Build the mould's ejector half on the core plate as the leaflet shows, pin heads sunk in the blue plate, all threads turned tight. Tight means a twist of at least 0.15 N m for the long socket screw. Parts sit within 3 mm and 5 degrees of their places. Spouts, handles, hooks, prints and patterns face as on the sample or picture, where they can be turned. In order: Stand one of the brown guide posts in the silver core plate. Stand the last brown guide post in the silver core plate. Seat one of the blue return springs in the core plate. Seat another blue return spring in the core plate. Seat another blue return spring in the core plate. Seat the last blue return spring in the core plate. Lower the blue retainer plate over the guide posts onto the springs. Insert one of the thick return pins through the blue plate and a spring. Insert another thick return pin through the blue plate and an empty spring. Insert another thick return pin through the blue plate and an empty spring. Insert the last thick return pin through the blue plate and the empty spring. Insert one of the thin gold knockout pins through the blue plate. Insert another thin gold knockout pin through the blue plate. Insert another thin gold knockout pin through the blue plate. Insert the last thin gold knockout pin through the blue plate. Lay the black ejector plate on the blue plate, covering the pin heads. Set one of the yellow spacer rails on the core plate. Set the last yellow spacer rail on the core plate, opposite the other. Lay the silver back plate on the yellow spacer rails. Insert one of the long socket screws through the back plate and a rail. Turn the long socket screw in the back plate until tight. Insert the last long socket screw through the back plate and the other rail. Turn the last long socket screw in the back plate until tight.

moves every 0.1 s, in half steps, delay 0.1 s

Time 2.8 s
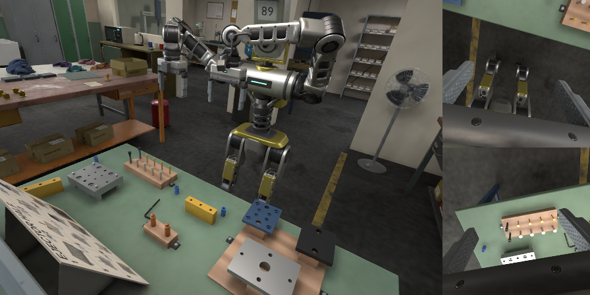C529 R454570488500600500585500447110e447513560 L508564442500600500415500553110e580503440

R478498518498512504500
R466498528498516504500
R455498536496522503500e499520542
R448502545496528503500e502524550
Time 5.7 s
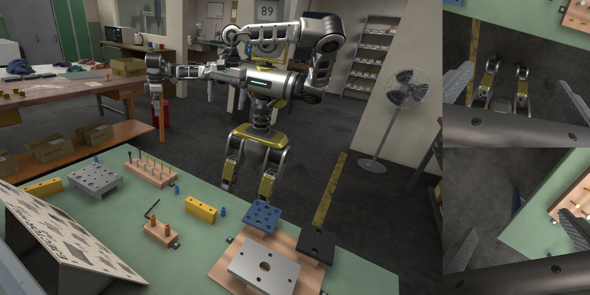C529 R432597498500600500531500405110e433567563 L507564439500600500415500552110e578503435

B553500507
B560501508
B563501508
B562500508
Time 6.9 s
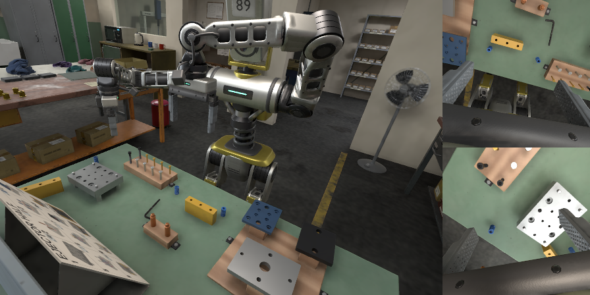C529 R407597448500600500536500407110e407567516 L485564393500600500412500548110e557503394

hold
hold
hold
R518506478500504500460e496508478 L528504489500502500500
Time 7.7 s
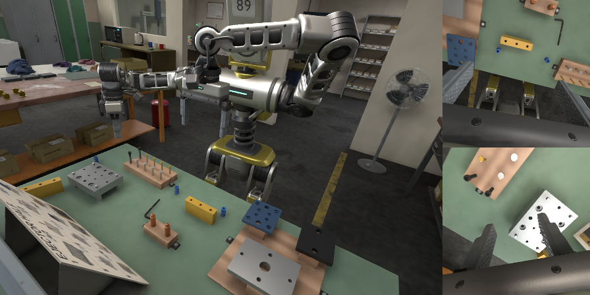C529 R416601437500600500530500405041e405570502 L498567387500600500415500552110e572504390

R566526414500512500500e500498412 L601518459500510500500
R568526415500514500500e507498407 L602518458501510498500
R568526415498514499500e513498408 L600518457501510498500
R565526416498514499500e520498407 L600518457501510498500
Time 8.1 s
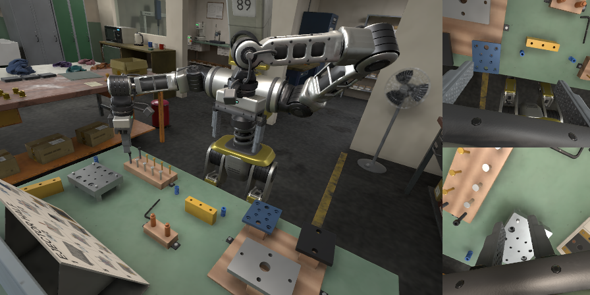C529 R430607419500600501521501402031e406569482 L519571379500600500419500558110e593510388

R565526416499512502500e529504407 L601518459500510500500e592554500
R568526415499510502500 L601518459498508499500e592566500
R568526415498508499500 L600518458499508497500e583562508
R566526414498508499500 L600518458501510498500e576558518
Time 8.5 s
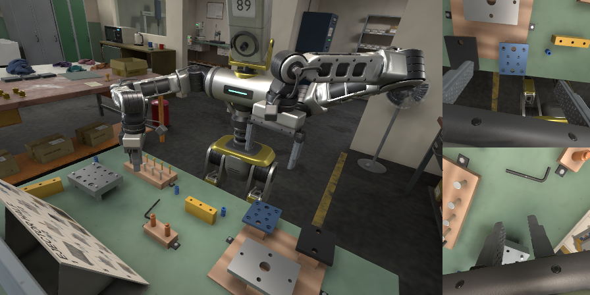C529 R444612401500600500512500401031e414571462 L541575370500600500423500564110e613522388

R565528416498510499500 L597518459500510500500e571556525
R568526415500512500500 L586516463500508500500e558552523
R568528415500512500500 L568512472499506497500e541544516
R562530417498512499500 L539506484e521532506
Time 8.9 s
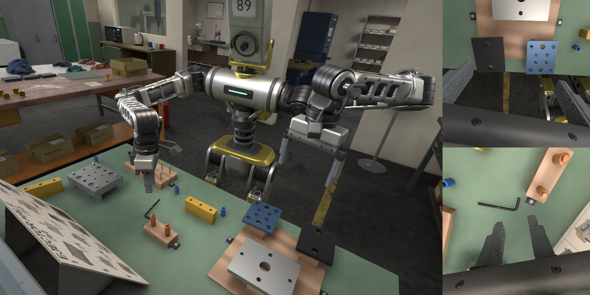C529 R458618383500600501505501400031e428573445 L560578362499600500428499569110e626534393

R557532423497514501500 Le506512501
R547534439
R533532456 L498498499500500500500
R517522480
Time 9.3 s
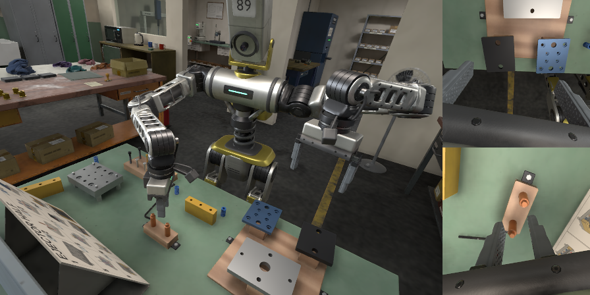C529 R470625369499600500497500400031e443573434 L563579361500600500428500569110e626535393

R505508494
hold
hold
R498514499
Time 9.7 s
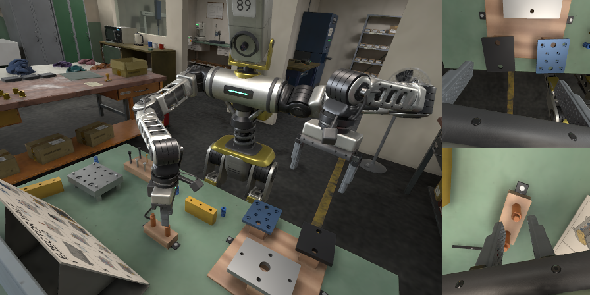C529 R471627367500600500498500400031e444574434 L563579361500600500428500570110e626535393

R498528499
R500538500501500498500
R502540501
R503538499
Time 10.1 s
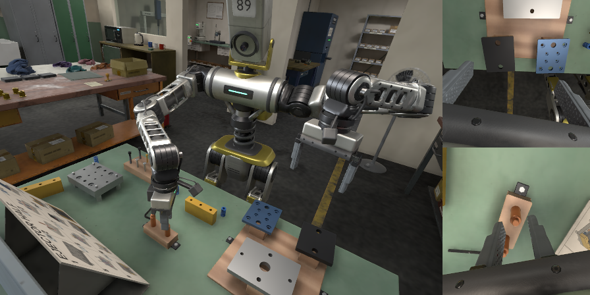C529 R471633367500600500498500400031e445577434 L563579361500600500428500569110e626535393

R500532500
R500520500
hold
hold
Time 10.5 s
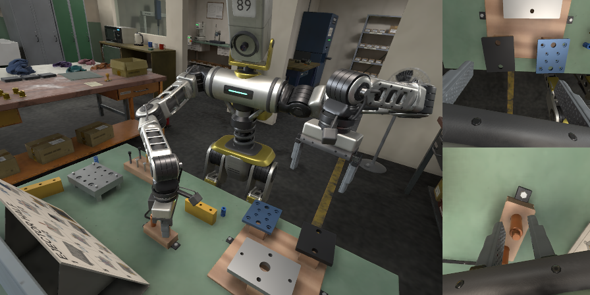C529 R471639367500600500497500400031e446579434 L563579361500600500428500570110e626535393

R500500500500500500468
hold
hold
hold
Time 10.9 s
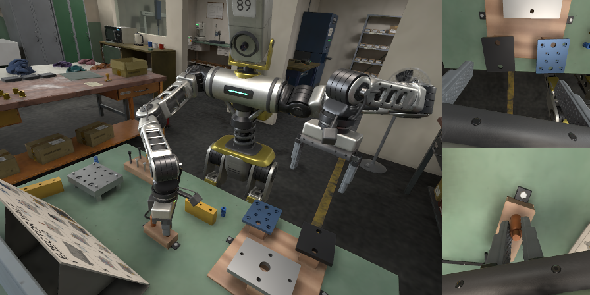C529 R471639367500600500497500400014e446579434 L563579361500600500428500570110e626535393

R500494500
R500470500
R498440499
R497412501500504500500
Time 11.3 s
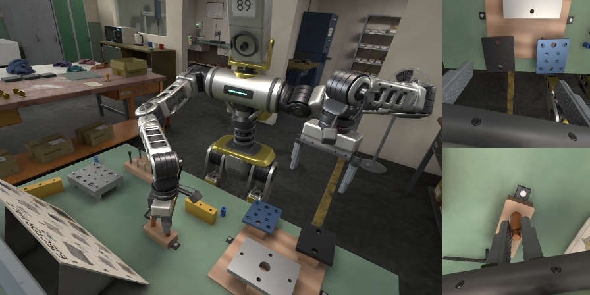C529 R471632367500600500498500400014e445576434 L563579360500600500428500570110e626535393

R490396506500508500500
R471398517500512500500
R450414528500516500500
R428446540501516498500
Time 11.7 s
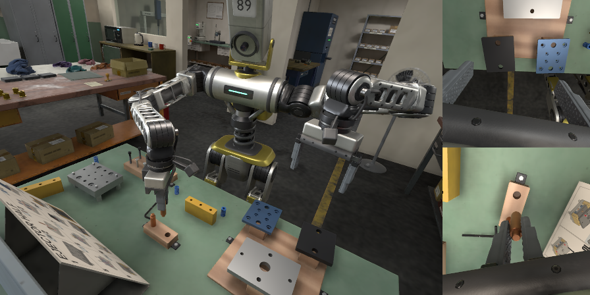C529 R465612370500600499489499401014e437567436 L563579360500600500428500569110e626535393

R412476550501514498500e434502550
R406500553502514501500e435514561
R405512555502512501500
R405518555500510500500
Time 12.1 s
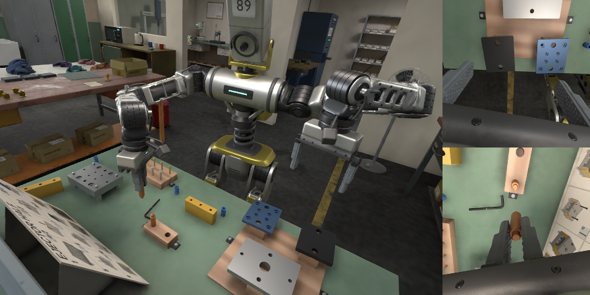C529 R446610381500600500479500402014e423568448 L563579360500600500428500569110e626535393

R405518555500512500500
R405518555500514500500
R406518553500514500500
R404518552502514501500
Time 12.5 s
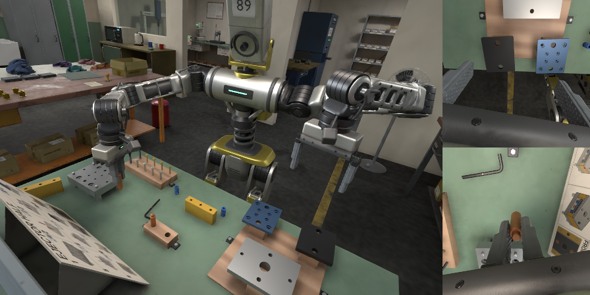C529 R426614393501600499470500405014e413570463 L563579360500600500428500570110e626535393

R403516554502516501500
R405516555500518500500
R406518553500518500500
R408522552500518500500
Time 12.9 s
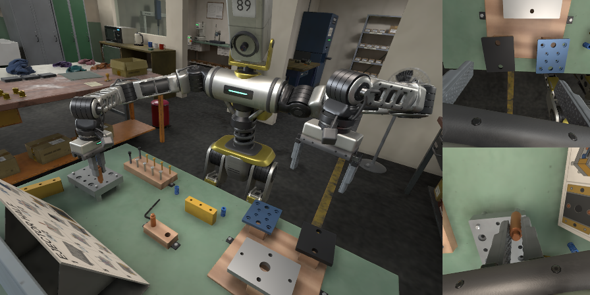C529 R405618404501600500458500409014e408570476 L563579361500600500428500570110e626535393

R412522550500520500500
R428526540499514502500
R450526528
R475518514
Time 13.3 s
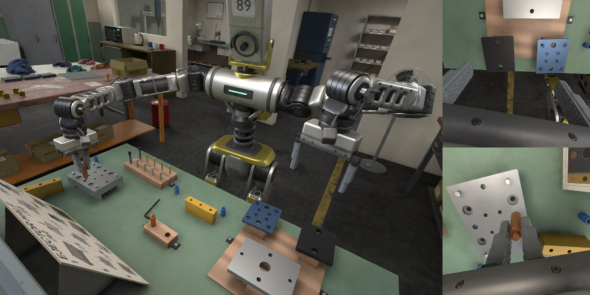C529 R390623413500600499450500414014e406571483 L563579361500600500428500569110e626535393

R491506504
R500500500
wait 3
R502502501
hold
